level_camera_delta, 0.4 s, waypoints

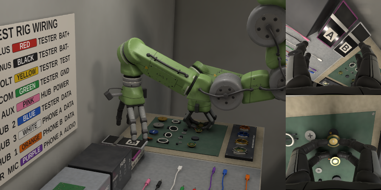R 250 603 1559, 11 98 19, 94 -3 -35, 22, tips 18 -19 131, 18 19 130, -18 17 130, -18 -17 130. L -27 480 1218, 0 100 1, -37 -1 93, 126, tips 18 74 147, 18 -74 147, -18 -74 147, -18 74 147. Base. Camera 1412, 1 29 96, 100 -2 0

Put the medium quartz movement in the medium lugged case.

R501493500500500500485t500504499i500495498m500495499r500505498 L500500500500500500500
